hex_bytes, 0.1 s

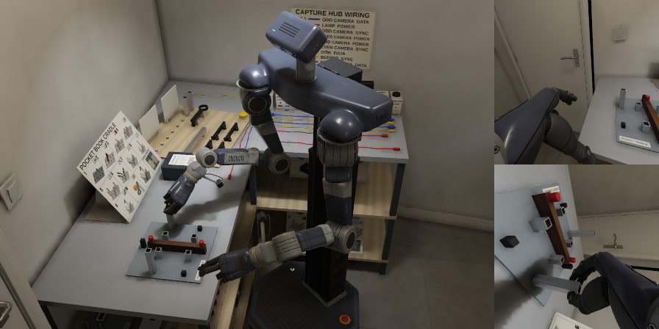R -349 1151 1299, -68 72 10, -15 -1 -99, 15, tips 15 31 124, 24 61 125, 6 61 124, -10 43 56, -22 42 51. L -135 1063 927, -45 80 38, 86 28 43, 96, tips 15 12 123, 23 -106 124, 6 -106 125, -10 -40 66, -21 -39 60. Base. Camera 1260, -3 60 80, 100 5 0

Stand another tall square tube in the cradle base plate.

800800800800800800FC87FF79A81A80D83381A800826819800800800800800800800800800800800800000800800800800800800800800800800800800800800800800800800
